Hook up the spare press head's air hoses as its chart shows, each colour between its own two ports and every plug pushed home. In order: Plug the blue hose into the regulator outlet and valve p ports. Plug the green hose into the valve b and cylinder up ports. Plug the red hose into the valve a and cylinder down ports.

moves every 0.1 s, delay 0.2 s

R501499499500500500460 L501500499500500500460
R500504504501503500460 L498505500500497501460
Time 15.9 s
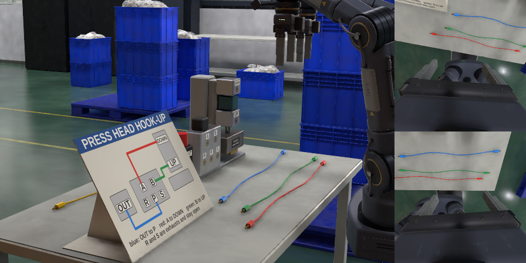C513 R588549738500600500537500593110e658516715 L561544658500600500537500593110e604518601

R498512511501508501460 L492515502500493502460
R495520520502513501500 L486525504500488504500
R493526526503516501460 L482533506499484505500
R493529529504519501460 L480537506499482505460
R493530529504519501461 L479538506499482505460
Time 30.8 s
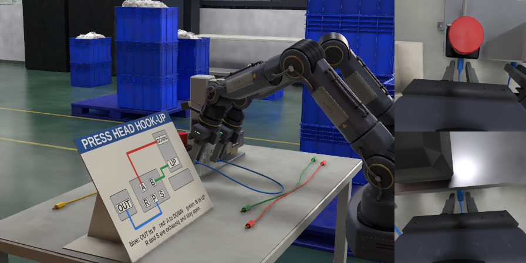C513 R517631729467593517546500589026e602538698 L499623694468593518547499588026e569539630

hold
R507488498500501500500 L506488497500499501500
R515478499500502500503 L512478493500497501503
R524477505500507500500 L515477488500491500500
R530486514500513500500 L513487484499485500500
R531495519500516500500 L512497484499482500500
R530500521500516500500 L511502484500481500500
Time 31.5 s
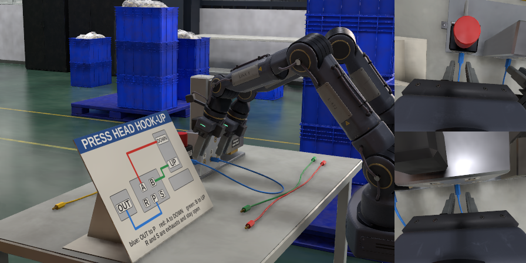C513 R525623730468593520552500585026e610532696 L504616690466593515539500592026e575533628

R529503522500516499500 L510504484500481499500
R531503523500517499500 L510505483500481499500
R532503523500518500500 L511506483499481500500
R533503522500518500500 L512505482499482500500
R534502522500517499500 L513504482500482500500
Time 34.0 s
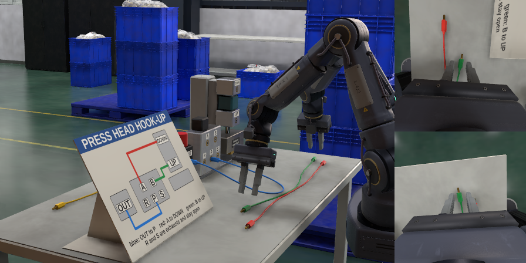C513 R611634781518593533588500453029e612530702 L537634643482592466412501548029e595524634

hold
R500500499 L500501500
R498505498500497500500 L500506501500503500500
R495511496500495500500 L499512502500505500500
R495515495499493500500 L499516501500506500500
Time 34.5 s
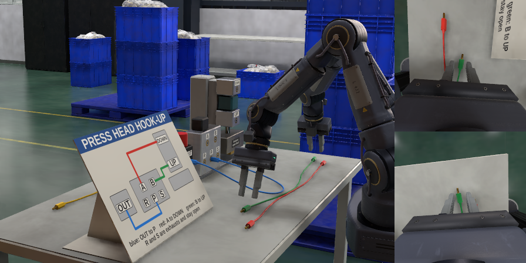C513 R611634781517593534588500453029e612530702 L537634644482593467412500548029e594525634

R497516496499493500500 L499517501500506500500
R499512498500496501500 L500513501
R500509499 L501509500
L501504499
R501501499500500500500
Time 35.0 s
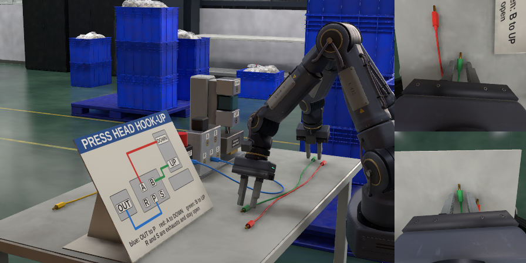C513 R608642779514593535593500462029e610531706 L536642645480593468417501555029e592527638

hold
R501499499500500500471 L501499499501501500471
hold
hold
L500500500
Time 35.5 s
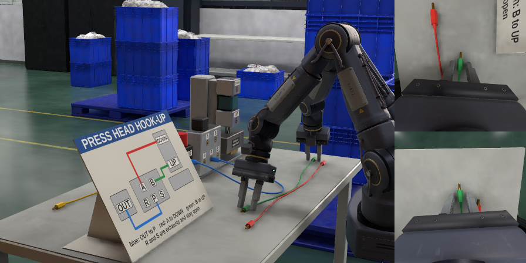C513 R609643779514593534593500462029e610531706 L537643644479593469417500556020e592527638

hold
hold
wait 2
R499486500500499500500 L500486501
R496472500500497500500 L500471504500502501500
R489459501500493500500 L499458512500506501500
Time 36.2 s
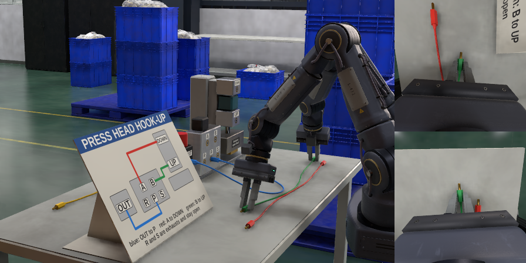C513 R609642779514593534593500462014e611531705 L536643644480593469417500556014e592527637

R482454502500489500500 L497453521500511501500
R476452504500486500500 L495451529500514501500
R474455504500485500500 L495455531500516501500
R471455504500483500500 L495455534501517501500
R471456502500482500500 L496456534501517501500
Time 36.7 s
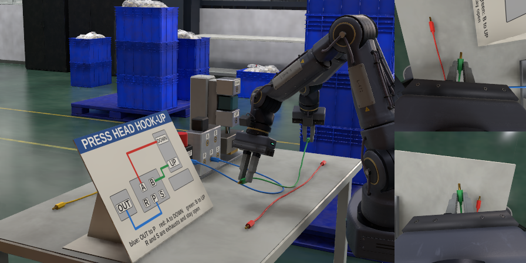C513 R600620781507593536598500479014e624523699 L535620654473593474428499569014e600521627

R470457501501481501500 L496457536501518501500
R472462499501481501500 L497461537501519501500
R473466497500481501500 L498466537501519501500
R474471495500481501500 L499472537500519501500
R475480493500481500500 L500482536500518501500
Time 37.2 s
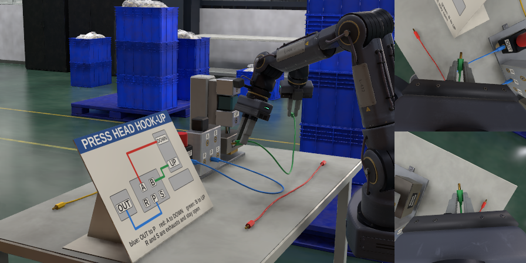C513 R584599782494593537599501513014e635519702 L533598674465592486454496589014e602520625

R475487491500480500500 L500489538500519501500
R476496491500481500500 L499499539500519501500
R477504490500481500500 L500507539500519500500
R478511489500481500500 L500515539499519499500
R479514488500481500500 L500520539499519500500
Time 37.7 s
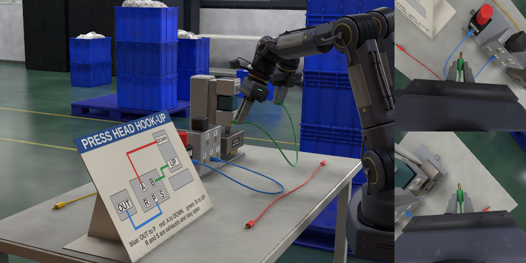C513 R571592778482593533589501546014e637519707 L532592694461592498487497599014e598523633

R481516487500481500500 L501524539499519500500
R482516486500481500500 L501526538500519500500
R482517485500480500500 L502528538500520499500
R481517486500480500500 L501529537500519500500
R480516489501482501500 L497527536500517500500
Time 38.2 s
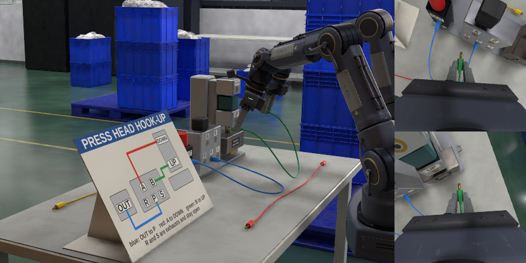C513 R560600772473593525567500574014e635520713 L533604715463592509522499598014e592530645

R479512493500486501500 L493522532500515500500
R479507498500491500500 L489514524500510500500
R482503503500496500500 L487505514500504500500
R489500503 L490501506
hold
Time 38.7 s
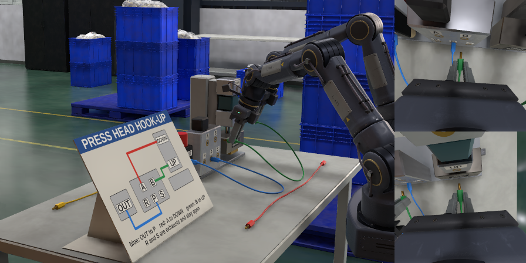C513 R549607769467593517546500589014e627523717 L529616732467593517546500589014e584541655

hold
hold
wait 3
R501499498 L500499498
hold
hold
